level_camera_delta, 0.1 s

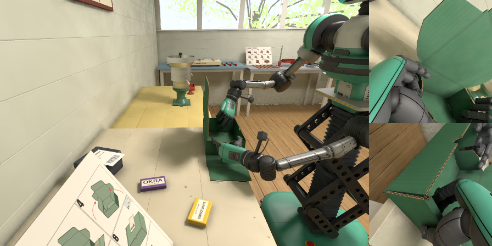R 171 428 963, -52 84 18, -4 19 -98, 11, tips 14 33 123, 22 61 123, 5 57 123, -10 42 59, -22 40 53. L 159 395 748, 2 6 100, 100 -1 -2, 61, tips 18 7 123, 16 -95 126, 6 -43 74, -10 -40 67, -22 -39 60. Base. Camera 470, -1 40 92, 100 1 0

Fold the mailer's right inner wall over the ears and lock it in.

R499503497499500500489t504524491i500495499m500492497r500500500l501501499 L501509500500500499498t490500499i497503501m500500500r500500500l501500500 B500500500
